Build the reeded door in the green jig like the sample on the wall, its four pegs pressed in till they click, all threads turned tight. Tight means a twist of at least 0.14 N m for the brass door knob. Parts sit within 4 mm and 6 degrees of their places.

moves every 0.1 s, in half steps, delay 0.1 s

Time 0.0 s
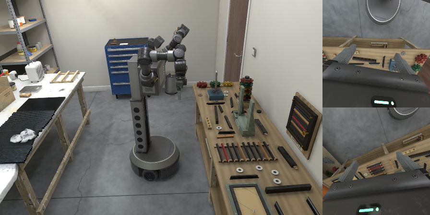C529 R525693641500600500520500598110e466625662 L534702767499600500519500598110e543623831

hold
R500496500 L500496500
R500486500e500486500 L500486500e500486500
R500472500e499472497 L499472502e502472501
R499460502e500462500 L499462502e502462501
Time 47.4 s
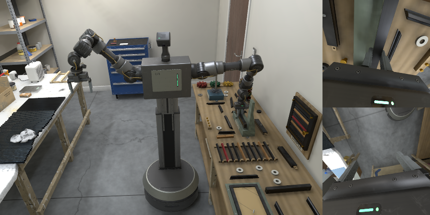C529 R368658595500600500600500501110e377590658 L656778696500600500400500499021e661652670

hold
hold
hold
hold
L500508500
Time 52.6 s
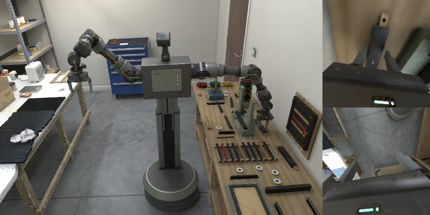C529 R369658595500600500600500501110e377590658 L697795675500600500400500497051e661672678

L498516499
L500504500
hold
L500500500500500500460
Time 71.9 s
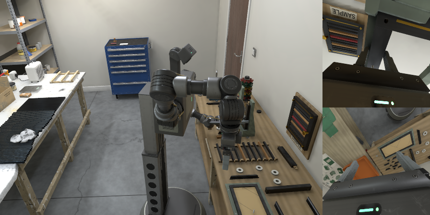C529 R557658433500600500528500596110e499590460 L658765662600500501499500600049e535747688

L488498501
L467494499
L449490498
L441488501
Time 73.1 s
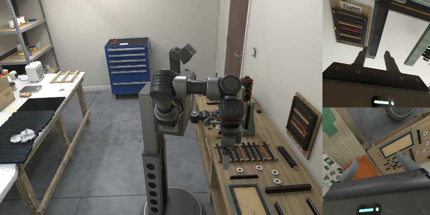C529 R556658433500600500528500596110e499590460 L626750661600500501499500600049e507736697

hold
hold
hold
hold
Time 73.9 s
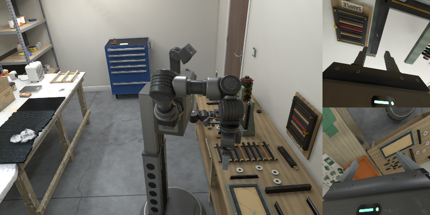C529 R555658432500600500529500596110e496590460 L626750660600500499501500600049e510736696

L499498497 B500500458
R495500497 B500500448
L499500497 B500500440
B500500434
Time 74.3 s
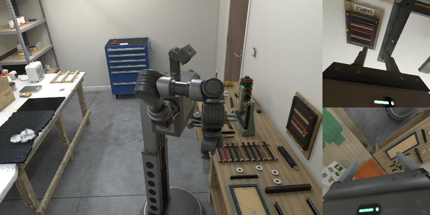C529 R536658427500600500540500592110e482590461 L634750645599500488512500599049e521736695

R499500502 B500500429
B500500425
L500498500 B500500423
B500500424
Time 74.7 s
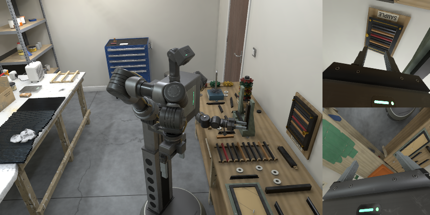C529 R500658424500600500559500581110e455590469 L643750615594500467533500594049e544737688

L500500500 B500500426
B500500431
B500500436
B500500445
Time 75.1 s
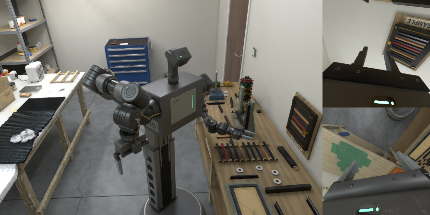C529 R463658429500600500576500565110e429590483 L645750582584500446554500584049e565737676

B500500453
B500500463
R503498499 L501500503 B500500474
B500500486
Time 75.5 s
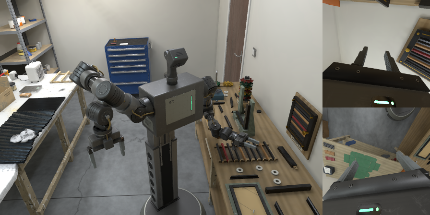C529 R438658437500600500585500553110e413590496 L642750560575500434566500575049e579737665

R505500498 L503500504
hold
hold
hold
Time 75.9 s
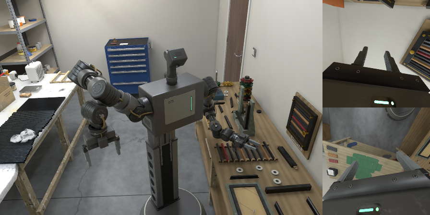C529 R437658438500600500586500551110e412590497 L642750559574500433567500574049e579736665

R497500501
hold
hold
hold
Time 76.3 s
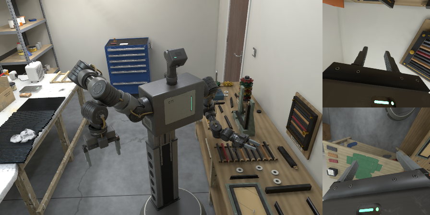C529 R436658438500600500586500551110e412590497 L642750559574500433567500574049e579736665

L515504506507502504500
L531508509515504506503
L545512517522506509500
L556514522526506511504
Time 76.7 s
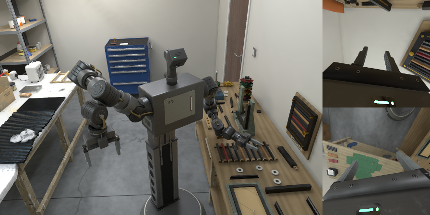C529 R436658438500600500586500551110e412590497 L647751560572507431569497572049e584734667

L561514525528508512500
L560516527529510513500
L559516529529510513500
L557516530529510513500
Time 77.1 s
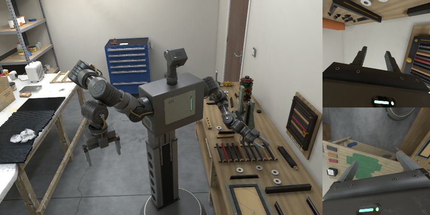C529 R437658438500600500586500551110e412590497 L662755567565531431575488565053e609714675

L555516529528510512500
L551516527526510511500
L539514520520508508500e573414482
L527510514515506506500e549438483
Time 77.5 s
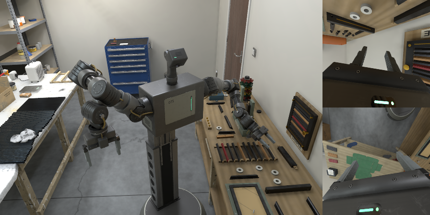C529 R437658438500600500586500551110e412590497 L672758572557549434581482556053e629692673

L514504507
hold
L499498502500500500500
hold
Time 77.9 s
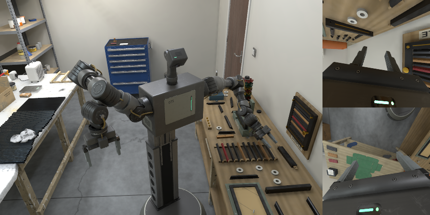C529 R437658438500600500586500551110e412590497 L674759573555552435582481554053e631688672

hold
hold
L499502497500502500500
L498506490502504501500
L499508484504508502500
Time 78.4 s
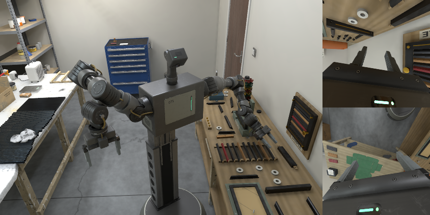C529 R437658438500600500586500551110e412590497 L674759573554552434583481553053e632688672

L499512477504514500500
L500518470507518499500e516506482
L501520467509520500500e519506476
L501522467511524501500e526498471
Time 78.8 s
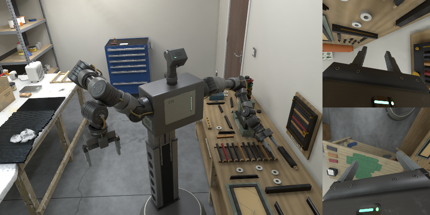C529 R437658438500600500586500551110e412590497 L674763566546556430589479541053e636689667

L505522469514526503500e531492467
L511522474517526502500e532488465
L517518480519526503500e533482463
L523514490521524504500e533476463
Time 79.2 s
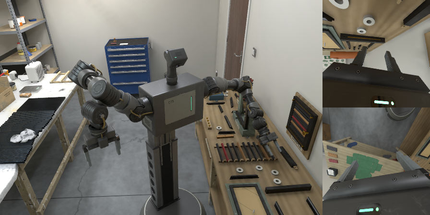C529 R437658438500600500586500551110e412590497 L676768560531565430595477520053e643687660

L532508503523522503500e532470465
L537502515525520504500e531464467
L542492527524516506500e526462473
L550484538526510507500e521462477
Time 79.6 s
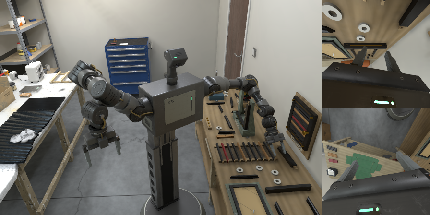C529 R437658438500600500586500551110e412590497 L683768562520576438597477503053e648682654

L549478548525504508500e516462483
L548468555522502509500e514458487
L544464559520498508500e512460490
L542460562518494509500e506462497
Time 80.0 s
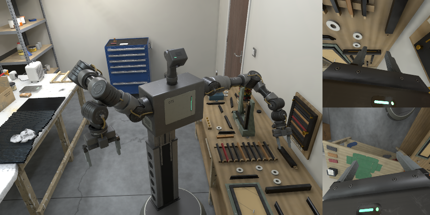C529 R437658438500600500586500551110e412590497 L696762575512587453599484497053e652670650

L535460563517492511500
L526460559513492509500
L519464550511492510500
L514470543509492509500
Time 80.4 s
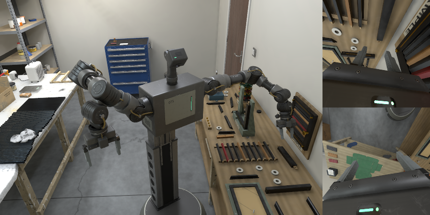C529 R437658438500600500586500551110e412590497 L702753588508592463600492502053e652663650

L511474535506492505500e500486504
L507482526504494505500
L502490513
L500498504
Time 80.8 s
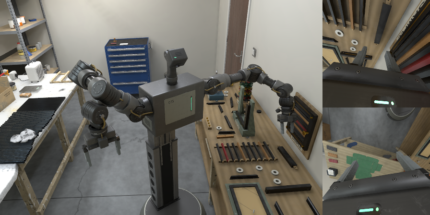C529 R437658438500600500586500551110e412590497 L704749593506594466600496506053e652661651

hold
L500500500
hold
L500502500
L502520501
L503542499
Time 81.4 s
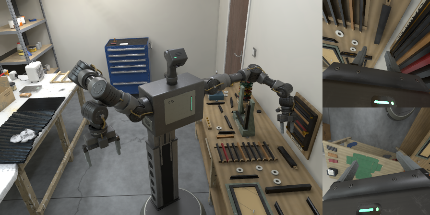C529 R436658438500600500586500551110e412590497 L704750594506594466600496506053e652662650

L505564498
L509578500
L509588500
L506590501
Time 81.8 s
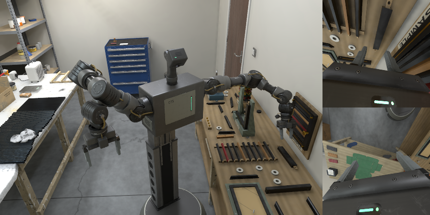C529 R437658438500600500586500551110e412590497 L705767594506594466600496506053e653675646

L506586501
L507574499
L504560497
L503540499
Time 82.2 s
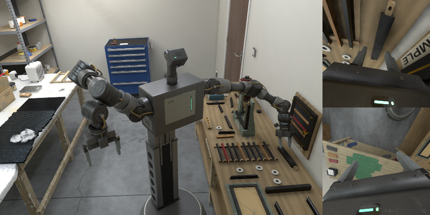C529 R437658438500600500586500551110e412590497 L706782594506594466600496506053e653686641

L502520501
hold
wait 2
L500500500
hold
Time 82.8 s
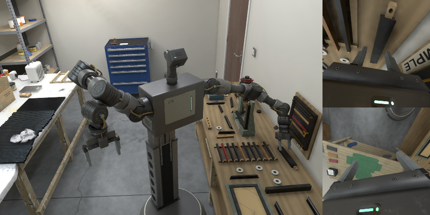C529 R437658438500600500586500551110e412590497 L707786594506594466600496506053e652690639

hold
L504514505500498500500
L508528506
L508536502
L509536500
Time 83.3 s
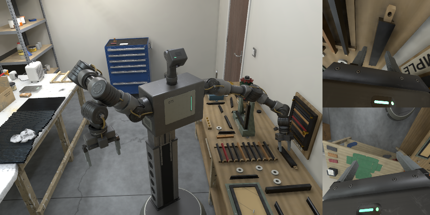C529 R436658438500600500586500551110e412590497 L708790594506594466600496507053e652693637

L507536499
L504530500
L502516501
L502504501
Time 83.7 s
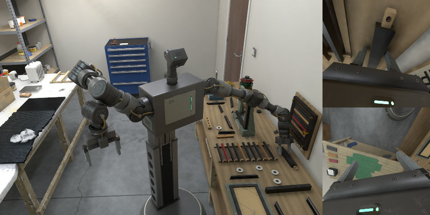C529 R437658438500600500586500551110e412590497 L709797594506594466600496507053e652699629

hold
L500500500500500500460
L500500500500500500460
L500500500500500500460
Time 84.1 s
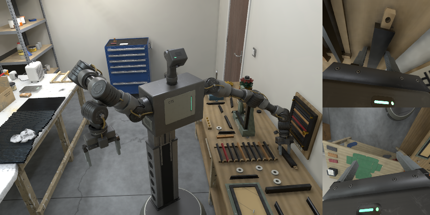C529 R437658438500600500586500551110e412590497 L709797595506594466600496507036e652699628

L500500500500500500464
L500496500
L500478500
L499460502
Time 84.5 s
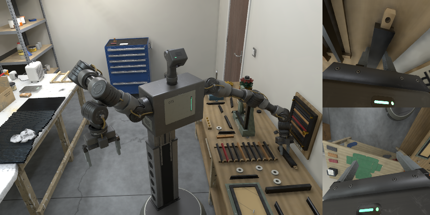C529 R437658438500600500586500551110e412590497 L709796594506594466600496507036e652698630

L499454502
L497458501
L498474499
L500490500
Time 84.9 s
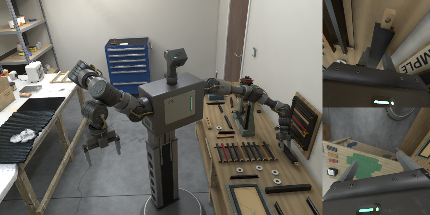C529 R436658438500600500586500551110e412590497 L709787595507594466600496507035e653692636

hold
hold
L480490492e499480524
L454480480
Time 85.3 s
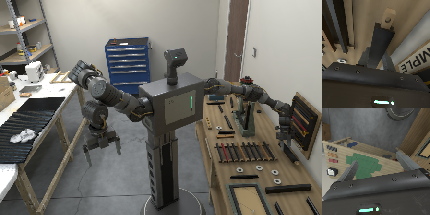C529 R437658438500600500586500551110e412590497 L709787594506594466600496507035e653692636

L429470472
L415462465
L408460461
L407460458
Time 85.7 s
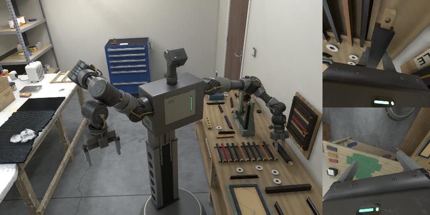C529 R436658438500600500586500551110e412590497 L690779587507594467600495507035e652678648

L407460458
L408462461
L407460458
L408460461
